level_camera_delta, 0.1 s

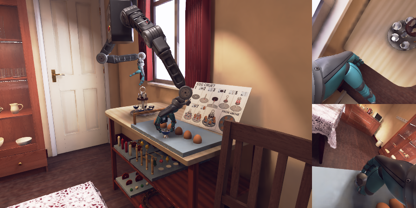R 47 372 1077, -1 100 0, -100 -1 -5, 44, tips 15 18 124, 24 77 125, 6 76 125, -10 41 60. L -191 193 1957, -70 71 -9, -70 -70 -15, 96, tips 15 12 123, 21 -106 124, 4 -106 125, -13 -107 122. Base. Camera 436, 0 21 98, 100 1 0

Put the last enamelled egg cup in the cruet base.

R500494501500500500486t500504499i500498499m500498499r500500500 L500500500t500500500i500500500m500500500r500500500 B500500500
